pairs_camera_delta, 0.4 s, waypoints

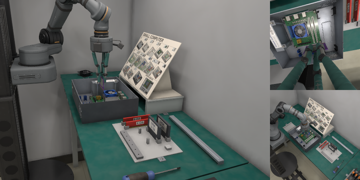R -156 -51 1063, -3 93 35, 79 24 -56, 14. Base. Camera 491, 5 -93 -35

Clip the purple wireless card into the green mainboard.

position x=-38 y=+18 z=+55 rotation rx=+0.2 ry=-0.1 rz=+0.5 grip=-6 | base forward=+0 left=+0 turn_left=+0.0
